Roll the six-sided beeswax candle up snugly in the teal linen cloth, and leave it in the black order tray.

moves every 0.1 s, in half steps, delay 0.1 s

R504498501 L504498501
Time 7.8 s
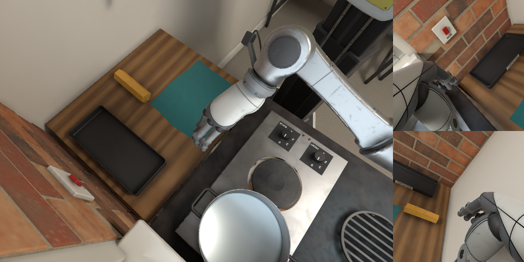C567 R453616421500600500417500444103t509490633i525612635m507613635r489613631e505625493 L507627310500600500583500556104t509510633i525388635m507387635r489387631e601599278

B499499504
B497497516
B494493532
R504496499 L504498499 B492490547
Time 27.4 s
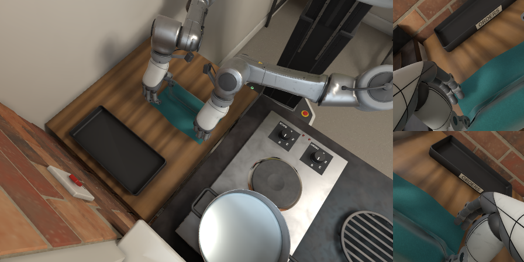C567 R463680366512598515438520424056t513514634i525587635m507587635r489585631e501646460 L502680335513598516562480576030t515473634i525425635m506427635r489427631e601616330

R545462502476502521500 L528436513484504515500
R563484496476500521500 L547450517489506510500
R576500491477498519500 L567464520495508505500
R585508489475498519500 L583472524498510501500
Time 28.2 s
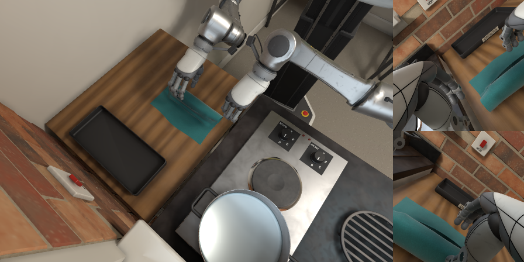C567 R486672363482596479439472426056t513515634i525587636m507587635r489588631e528658474 L525661342499600501571500570030t515473634i525426635m506426635r489425632e622617316

R523544489482498516500 L588478527500508500500e557502478
R507548489487498511500 L559486518500506498500e538502486
R498542489490500506500
R496526493
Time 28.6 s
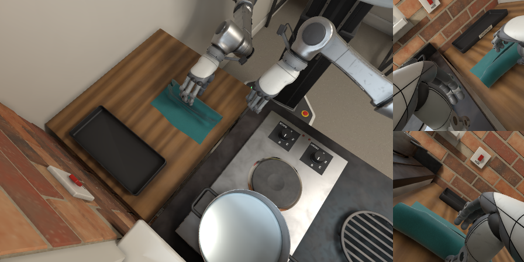C567 R491679360472590467443457430056t513515634i525587636m507587635r489588631e543661477 L542656347499600500575501566030t515473634i525426635m506426635r489425632e633618312

hold
R501500502
hold
hold
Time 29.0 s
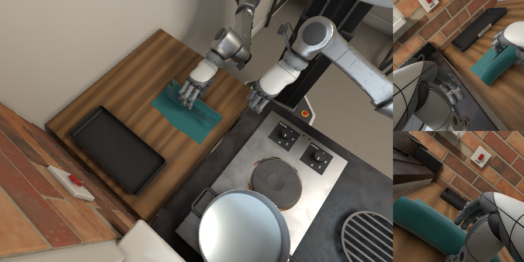C567 R491683359471589465443455431055t513516634i525587636m507587635r489588631e545662477 L542657347500600500575500566030t515473634i525426635m506426635r489425632e633618312

R502500500495500505500t500500501i500499500m500499500r500499500 L504498501
R502500500492500508500t501504501i500496500m500496500r500496500
Rt501507500i500492500m500492500r500492500
R500502500500500500500t501504500i500490500m500490500r500490500
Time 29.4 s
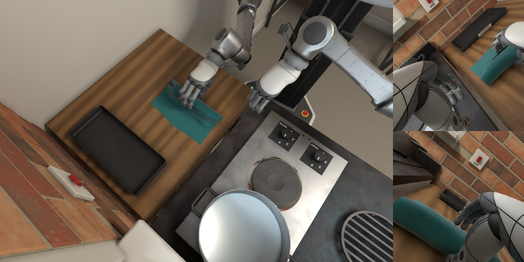C567 R490683359470588463444452432054t513516634i525587636m507587635r489587631e548662477 L542656347500600500575500566030t515473634i525426635m506426635r489425632e633618312

R496498493511500490500t501504500i500495500m500495500r500495500
R491492487526500477500t501503500i500496500m500496500r500496500e406490471
R486492482541500467500e374484441
R484490480551500459500t501505500
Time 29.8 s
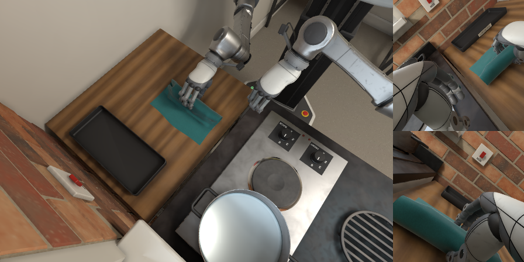C567 R490683358473590467443457430041t514520634i525578636m507578635r489578632e540661475 L542656347500600500575500566030t515473634i525426635m506426635r489425632e633618312

R485492478556500456500t501507499i500496499m500498499r500496500
R485496478553498457500t501514498i499492499m500496499r500494500
R486498480551498459500t502520495i499489497m500494498
R490500483546500464500t502521496i499489498
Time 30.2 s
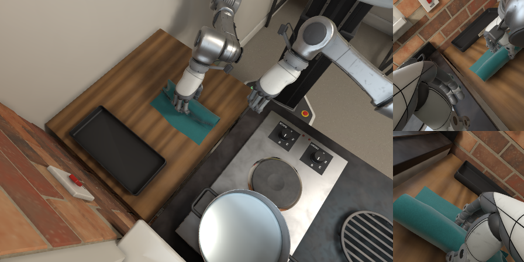C567 R487683355505600506437507423041t514520634i525577635m507577635r489577632e517656454 L542656347500600500575500566030t515473634i525426635m506426635r489425632e633618312

R494500490528500478500t502520496r500495498
Rt502520496
Rt502520496
R503496503t502520496r500497499
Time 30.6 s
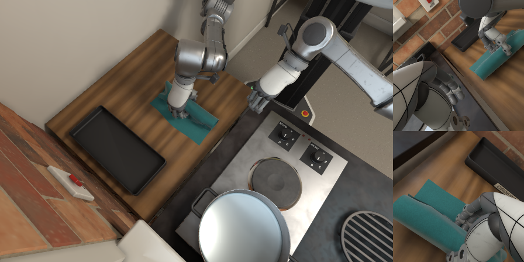C567 R486683353522594527441535427040t514520634i525577636m507577635r488576632e510652440 L542657346500600500575499566030t515473634i525426635m506426635r489425632e633618312

Rt502520496
Rt502520496
R502496499500500500500t502520496
R500498498505500497500t501516497i500493498m500497499r500500499
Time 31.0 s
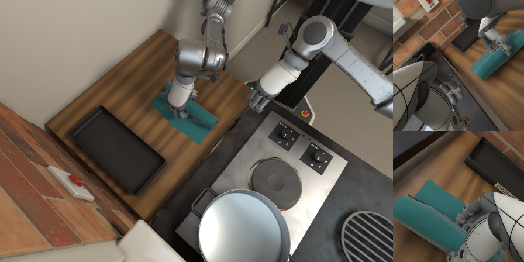C567 R486683354522594526441534427040t514520634i525577636m507577635r488576632e510652441 L542656347500600500575499566030t515473634i525426635m506426635r489425632e633618312

R499498496510500492500t500505499i500502499m500504500r500506500
R499494496510500492500t499496500i500509500m500509500r500510500
R499488496503500497500t499493500i500510500m500509500r500510500
R500480498489500510500t499491500i500509500m500507500
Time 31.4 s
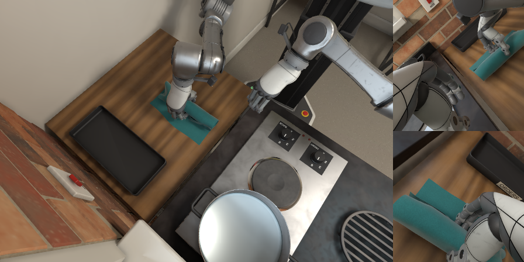C567 R485683353526591531442540429042t514522634i525580635m507581635r488582631e509651437 L542656347500600500575500566030t515473634i525426635m506426635r489425632e633618312

R504472501472500524500t499496500i500503500m500503500
R511478513451500540500
R519492525434500554500
R520512527426502561500
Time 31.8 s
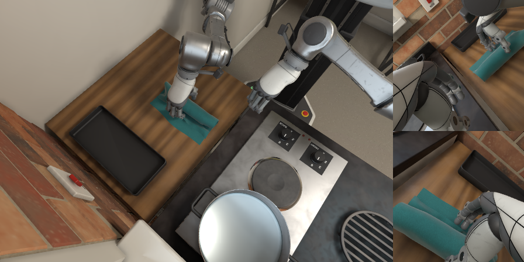C567 R485679352511599513437517424057t513514634i525588635m507588635r488588631e512654447 L542657347500600500575499566030t515473634i525426635m506426635r489425632e633618312

R518528521426502561500e641536632
R518528512449498543500e604520582
Re549508534
R504506499495498505500
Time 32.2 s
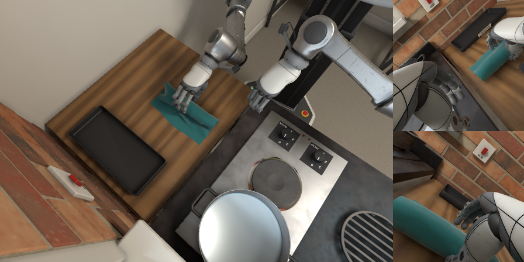C567 R487682355473591468442458430057t513514634i525587635m507588635r488588631e536661472 L542656347500600500575500566030t515473634i525426635m506426635r489425632e633618312

hold
hold
hold
R501500502495500505500t500503500i500498500m500498500r500498500
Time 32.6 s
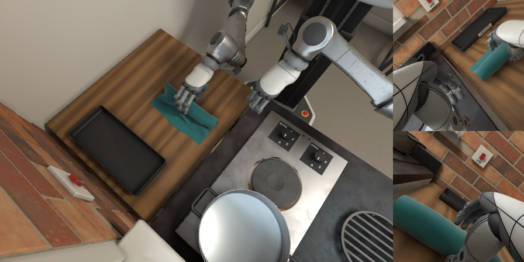C567 R487683354471589465444455431056t513515634i525587635m507588635r488588631e538661473 L542657347500600500575499566030t515473634i525426635m506426635r489425632e633618312

R501500502490500506500t501506500i500494500m500494500r500494500
R504502501493500504500t502509500i500491500m500491500r500491500 L502498500
R502500499500500502500t501504500i500495500m500490500r500495500
R495494495513500491500t501504500i500495500m500495500r500495500
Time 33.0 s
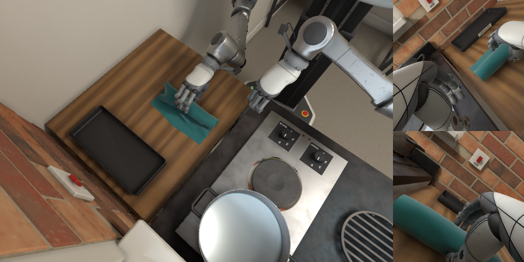C567 R487683354469587462445451433046t514520634i525582636m507582635r488583631e541662474 L542656347500600500575500566030t515473634i525426635m506426635r489425632e633618312

R490490489526500477500t501503500i500496500m500496500r500496500
R486490482541500467500
R485492478551500459500t500502500i500499500m500499500
R485494478556500456500t501509498i500495499m500497499r500495500
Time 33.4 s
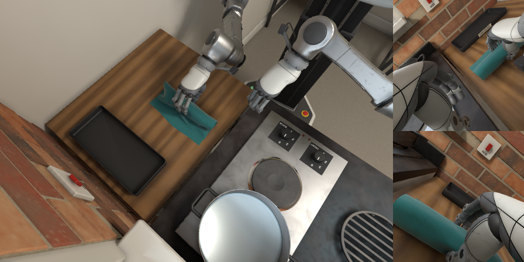C567 R485682353482596477439471426042t513520635i525578636m507578636r488578631e527659467 L542656347500600500575500566030t515473634i525426635m506426635r489425632e633618312

R485496478553500457500t501516497i499492498m499496499r500494500
R486498480550498461500t501505500i500498500m500499500r500498500
R490498483543498465500t501511498i499494499m500497499r500497499
R494498490528500478500t502518497i499491498m500496499r500496499
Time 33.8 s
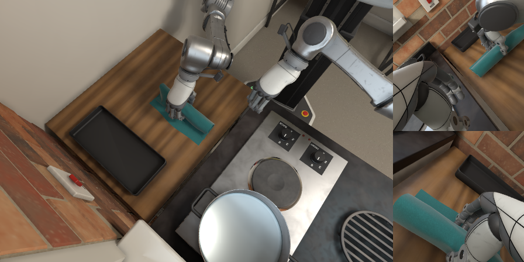C567 R482683350512598515438519424041t514520634i525577635m506577635r488576632e509652445 L542656347500600500575500566030t515473634i525426635m506426635r489425632e633618312

Rt502521496i499489498m500495499
Rt502520496r500497499
Rt502520496
Rt502520496m500494498
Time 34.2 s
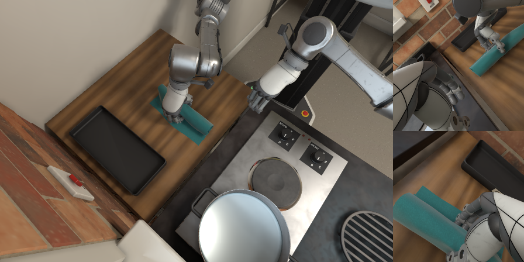C567 R482683349522594527441535427041t514521634i525578636m507577636r488577632e506649437 L542656347500600500575500566030t515473634i525426635m506426635r489425632e633618312

Rt502520496
R502496499t502520496
Rt502520496
Rt502520496
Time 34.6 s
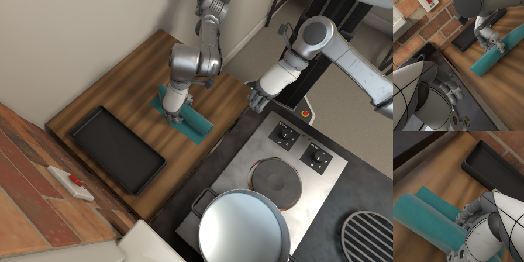C567 R482683349522594527441534427040t514521634i525578636m507577636r488577631e506649437 L542656347500600500575499566030t515473634i525426635m506426635r489425632e633618312

Rt502520496
Rt502520496
Rt502520496
R502496499t502520496r500497499
R500498498505500497500t501515497i499492498m499497499r501500500
R499498496510500492500t500505499i500501499m500503499r500505500
R499494496508500492500t499495500i500508500m500509500r500510500e485484476
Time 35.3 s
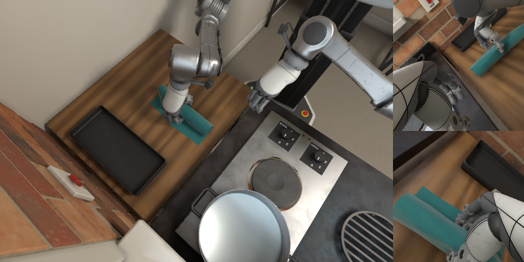C567 R482683348522593528441536428040t514521634i525578636m507578636r488577631e505648436 L542656347500600500575500566030t515473634i525426635m506426635r489425632e633618312

R499488496t499493500i500509500m500509500r500510500
R500478498489500510500t499491500i500508500m500507500
R501472502474500525500t499496500i500503500
R509480513451500540500
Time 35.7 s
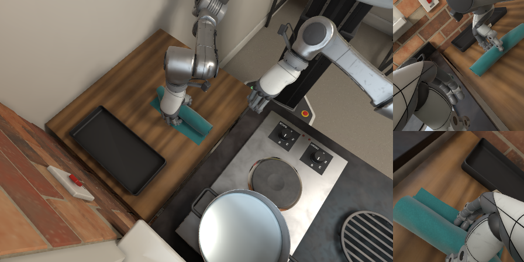C567 R481681347524593529441537428055t513516634i525587636m507587635r489587631e504647435 L542657347500600500575499566030t515473634i525426635m506426635r489425632e633618312

R519492523434500554500
R522512528426502561500m500499500
R518528521426502561500
R518530512449498543500
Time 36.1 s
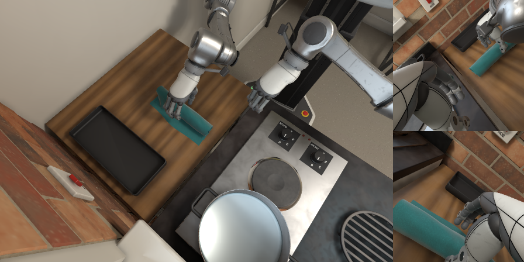C567 R481678349494600494437491423057t513514634i525587636m507588635r489588631e517656459 L542656347500600500575499566030t515473634i525426635m506426635r489425632e633618312

R516518504479496520500
hold
R500500500
hold
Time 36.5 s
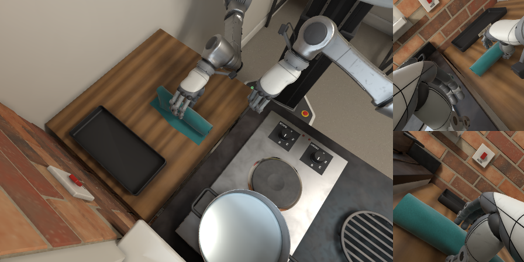C567 R483683349471589466444455431056t513514634i525587636m507587635r489588631e533661468 L542656347500600500575499566030t515473634i525426635m506426635r489425632e633618312

hold
R503498503
R503498503
hold
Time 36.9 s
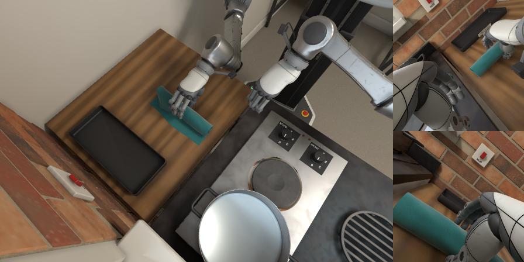C567 R483683350471589465443455431056t513514634i525587636m507587635r489588631e533661469 L542656347500600500575500566030t515473634i525426635m506426635r489425632e633618312

hold
R501498502495500505500t500501500i500499500m500499500r500499500
R501500502490500508500t501504500i500495500m500496500r500495500
Rt501508500i500492500m500492500r500492500
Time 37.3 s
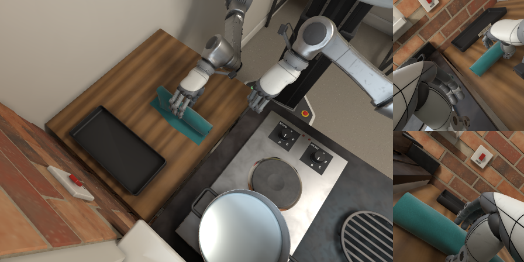C567 R483682350470588464444453432056t513515634i525587636m507587635r489588631e534661469 L542656347500600500575499566030t515473634i525426635m506426635r489425632e633618312

R502498500500500500500t502510500i500490500m500490500r500490500
R494494492516500485500t501504500i500494500m500495500r500495500
R488490483536500470500t500503500i500496500m500496500r500496500
R483492475556500456500i500497499m500499499r500496500
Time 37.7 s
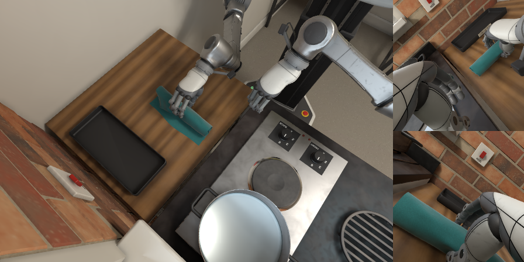C567 R482682349475591468442460430042t514520634i525579636m507579635r489579632e532661468 L542656347500600500575500566030t515473634i525426635m506426635r489425632e633618312

R480494471569500444500t501510498i500493498m500497499r500494500
R478496470572498441500t501518497i499490498m500495499r500494500
R482498473566498448500t502520496i499489498
R492496484541498467500t502520496r500496499
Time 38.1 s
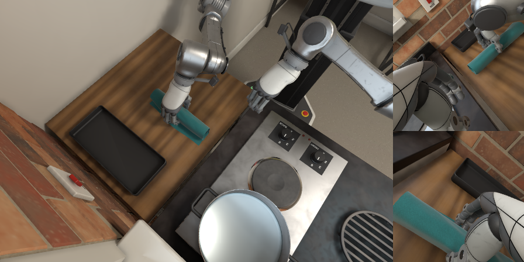C567 R478683345512598514438519424041t513519634i525577635m507577635r489576632e508651445 L542656347500600500575500566030t515473634i525426635m506426635r489425632e633618312

R501494496515500487500t502520496r500495498
Rt502520496
Rt502520496m500495499r500496499
Rt502520497
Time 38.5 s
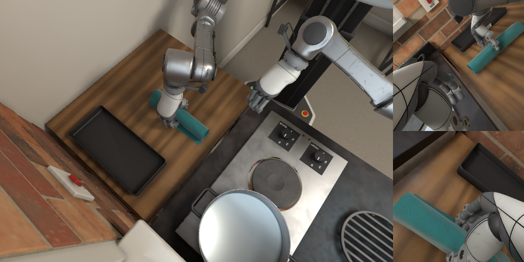C567 R478682344522594526441534427041t514520634i525577635m507577635r489576632e502646433 L542656347500600500575500566030t515473634i525426635m506426635r489425632e633618312

Rt502520496
R501498496t502520496
R501498496t502521496i499489498
Rt502521496
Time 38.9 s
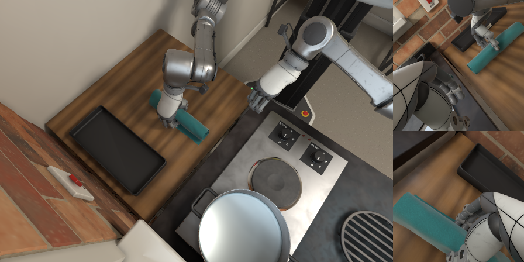C567 R478682344522594526440534427041t514520634i525577635m507577635r489577632e502645433 L542656347500600500575499566030t515473634i525426635m506426635r489425632e633618312

Rt502520496
Rt502520496m499494498
Rt502520496
R502498499502500499500t502519497i499490498m500495499r500497499
R501498496508500494500t501512498i499496499m500500499r500501499
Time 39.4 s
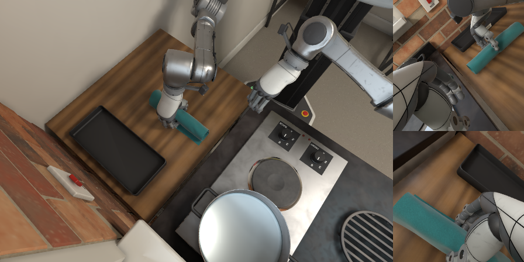C567 R478682344522594526441534427041t514520634i525577636m506577635r489577632e502645433 L542656347500600500575500566030t515473634i525426635m506426635r489425632e633618312

R499498496510500492500t500501500i500505500m500506500r500508500
R497492495507500496500t499495500i500510500m500510500r500511500
R499484498498500501500t499493500i500510500m500509500r500510500
R502476500482500514500i500507499m500505500r500505500
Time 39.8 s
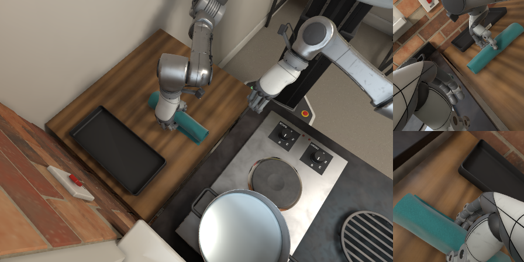C567 R477682343526591532442541429045t514521634i525582636m506583635r489583632e501643429 L542656347500600500575499566030t515473634i525426635m506426635r489425632e633618312

R505474505464500530500i500502500
R514484518444500546500
R523500526431502558500i500499500e577562644
R521520524424502562500
